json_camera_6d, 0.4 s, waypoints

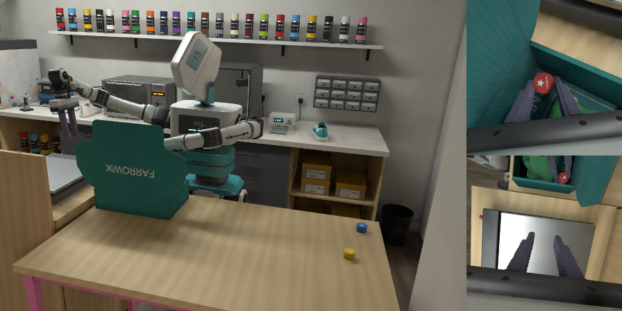R -707 -86 1645, 10 95 28, -26 30 -92, 40. L -530 180 1631, -58 82 4, -36 -30 88, 40. Base. Camera 747, 4 -95 -32
{"right": {"position": [-0.707, -0.086, 1.645], "rotation": [0.961, -0.020, -0.275, -0.257, 0.296, -0.920], "gripper": 0.040}, "left": {"position": [-0.530, 0.180, 1.631], "rotation": [-0.731, -0.495, -0.471, -0.363, -0.302, 0.881], "gripper": 0.040}, "base": [0.000, 0.000, 0.000]}

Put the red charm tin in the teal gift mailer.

{"right": {"position": [-0.707, -0.086, 1.645], "rotation": [0.961, -0.024, -0.276, -0.257, 0.291, -0.922], "gripper": 0.040}, "left": {"position": [-0.530, 0.194, 1.635], "rotation": [-0.722, -0.497, -0.482, -0.372, -0.308, 0.876], "gripper": 0.037}, "base": [0.000, 0.000, 0.000]}
